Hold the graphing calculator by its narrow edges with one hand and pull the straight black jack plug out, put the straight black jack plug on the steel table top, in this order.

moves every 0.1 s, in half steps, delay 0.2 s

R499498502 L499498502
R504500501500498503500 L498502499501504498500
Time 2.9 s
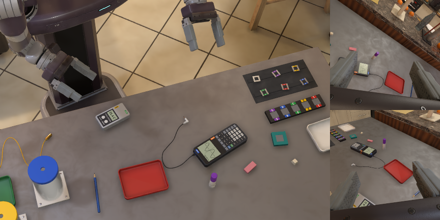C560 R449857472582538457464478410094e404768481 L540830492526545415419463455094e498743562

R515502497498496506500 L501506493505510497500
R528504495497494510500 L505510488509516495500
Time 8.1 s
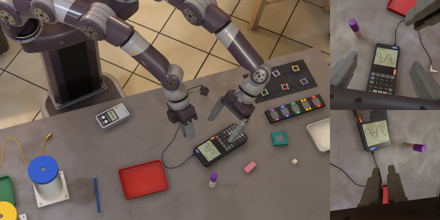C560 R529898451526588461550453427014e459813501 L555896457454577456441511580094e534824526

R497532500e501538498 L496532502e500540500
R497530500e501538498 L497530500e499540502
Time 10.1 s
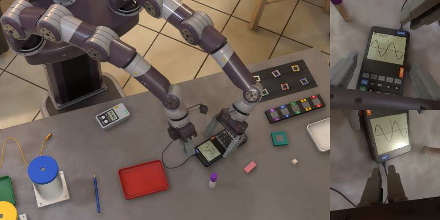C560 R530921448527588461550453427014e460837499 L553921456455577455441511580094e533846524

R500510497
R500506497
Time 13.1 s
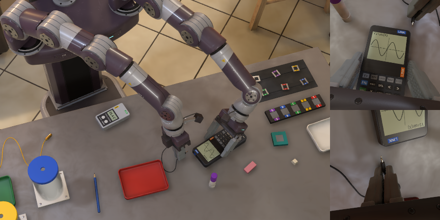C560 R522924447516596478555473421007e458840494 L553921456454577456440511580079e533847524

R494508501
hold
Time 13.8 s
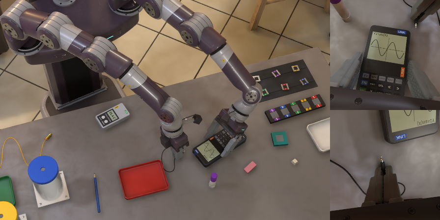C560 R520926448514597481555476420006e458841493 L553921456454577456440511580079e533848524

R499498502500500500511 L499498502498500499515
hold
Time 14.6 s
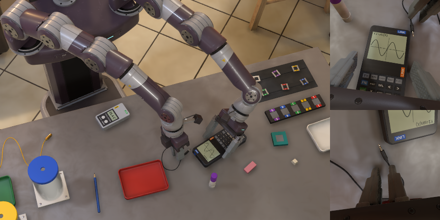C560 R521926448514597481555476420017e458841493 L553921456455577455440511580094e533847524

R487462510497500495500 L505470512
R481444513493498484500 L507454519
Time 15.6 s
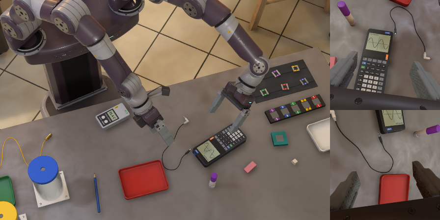C560 R506902455548581467544445429094e440805501 L557898469456577455440512579094e533823533

Re460546524 L499496504
Re460548524
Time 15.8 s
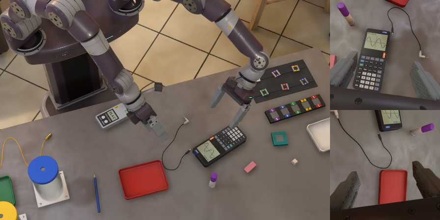C560 R503899456550579465543442430094e437801502 L557896471456577455440512579094e533820534

Re460548524
R497498503500500500500
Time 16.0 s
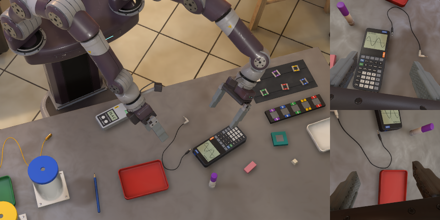C560 R503900455550579466543443430094e437801502 L557896471455577455440512579094e533820535

hold
hold
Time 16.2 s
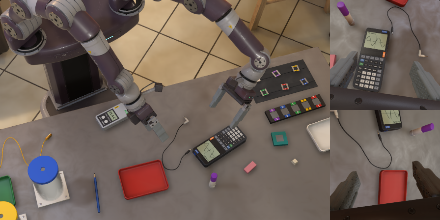C560 R503900455550579466543443430094e437801502 L557896471455577455441512580094e533820535

hold
L497498500
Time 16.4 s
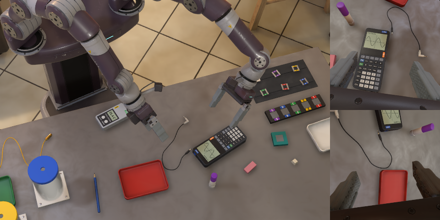C560 R503900455550579466543443430094e437801502 L557896472455577455441512580094e533820535

hold
hold
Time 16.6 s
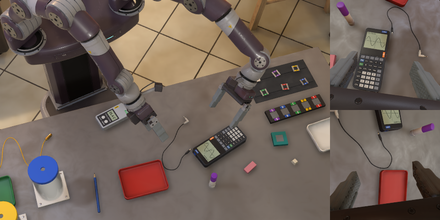C560 R503900455550580466543443430094e437801502 L557896471455577455441512580094e533820535

hold
hold
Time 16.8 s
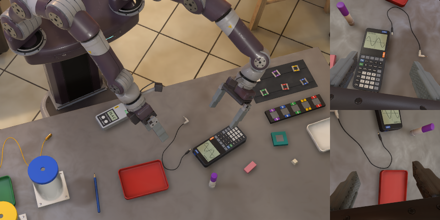C560 R503900455550580466543443430094e437801502 L557896471455577455441512580094e533820535

hold
hold
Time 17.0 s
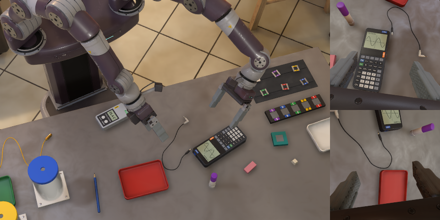C560 R503900455550580466543443430094e437801502 L557896471455577455441512580094e533820535

done
